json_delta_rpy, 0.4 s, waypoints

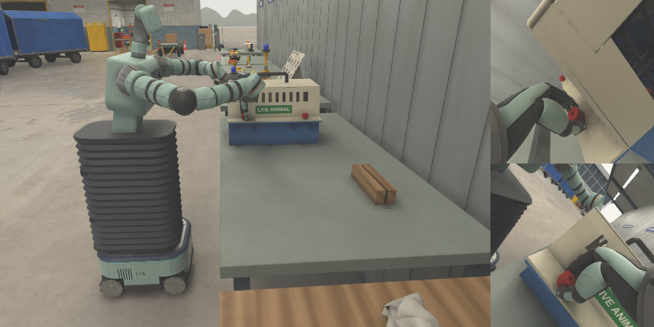R 530 -167 146, -2 23 -97, -13 96 23, 28, tips 13 16 104, 18 56 106, 3 57 105. L 536 163 147, 24 -3 -97, -97 8 -24, 26, tips 13 -21 105, 18 -59 106, 4 -61 105. Base. Camera 460 -1630 507, 4 93 -37, 100 -5 -2

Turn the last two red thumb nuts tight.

{"right": {"position": {"x": -1.9, "y": 0.0, "z": -0.7}, "rotation": {"roll": -0.3, "pitch": 0.1, "yaw": -3.1}, "grip": 0.11, "thumb": {"thumb_x": 0.0, "thumb_y": 0.5, "thumb_z": -0.2}, "index": {"index_x": 0.0, "index_y": -8.0, "index_z": 0.0}, "middle": {"middle_x": 0.0, "middle_y": -7.8, "middle_z": 0.0}}, "left": {"position": {"x": 2.4, "y": 4.4, "z": -1.7}, "rotation": {"roll": 0.2, "pitch": -0.3, "yaw": -3.0}, "grip": 0.12, "thumb": {"thumb_x": -0.1, "thumb_y": -9.5, "thumb_z": -2.2}, "index": {"index_x": -1.0, "index_y": 7.7, "index_z": -1.9}, "middle": {"middle_x": 0.0, "middle_y": 3.2, "middle_z": -0.7}}, "base": {"forward": 0.1, "left": 0.1, "turn_left": 0.0}}
